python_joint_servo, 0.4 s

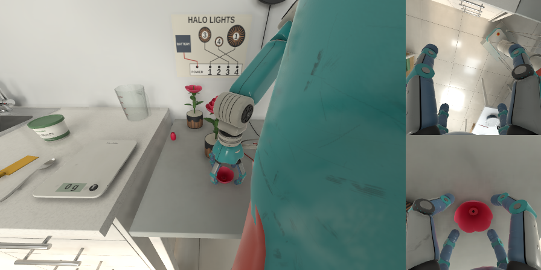R joints 32 79 -86 132 42 -58 0, 205 -356 884, 0 0 -100, 26 96 0, 75, tips 0 -46 123, 43 0 124, 0 43 124, -43 0 123. L joints 99 60 -56 97 -67 113 -24, 412 214 1366, 0 0 -100, 0 -100 0, 126, tips 0 73 123, 73 0 123, 0 -73 123, -73 0 123. Torso joints 609. Base. Head -59 34. Camera 121 -76 1221, 42 -71 -57, -86 -51 0
right.servo_j([0.556, 1.383, -1.496, 2.299, 0.730, -1.014, -0.006])
right.gripper.move(0.075)
right.move_thumb(0.000, -0.046, 0.123)
right.move_index(0.043, 0.000, 0.124)
right.move_middle(0.000, 0.043, 0.124)
right.move_ring(-0.043, 0.000, 0.123)
left.servo_j([1.734, 1.039, -0.985, 1.693, -1.166, 1.965, -0.414])
left.gripper.move(0.126)
left.move_thumb(0.000, 0.073, 0.123)
left.move_index(0.073, 0.000, 0.123)
left.move_middle(0.000, -0.073, 0.123)
left.move_ring(-0.073, 0.000, 0.123)
torso.move(0.609)
base.move(0.000, 0.000, 0.000)
head.move(-1.038, 0.600)

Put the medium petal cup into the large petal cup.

right.servo_j([0.546, 1.365, -1.499, 2.276, 0.717, -1.006, -0.006])
right.gripper.move(0.067)
right.move_thumb(0.000, -0.041, 0.123)
right.move_index(0.038, 0.000, 0.123)
right.move_middle(0.000, 0.038, 0.123)
right.move_ring(-0.038, 0.000, 0.123)
